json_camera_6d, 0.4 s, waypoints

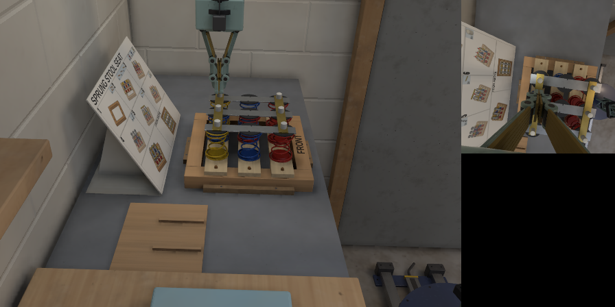R -31 -189 1255, -2 84 55, 100 3 0, 0. Base. Camera 1575, 2 -84 -55
{"arm": {"position": [-0.031, -0.189, 1.255], "rotation": [0.018, -0.547, 0.837, 1.000, 0.031, -0.002], "gripper": 0.000}, "base": [0.000, 0.000, 0.000]}

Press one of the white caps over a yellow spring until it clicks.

{"arm": {"position": [-0.031, -0.200, 1.295], "rotation": [0.018, -0.548, 0.836, 0.999, 0.032, 0.000], "gripper": 0.000}, "base": [0.000, 0.000, 0.000]}
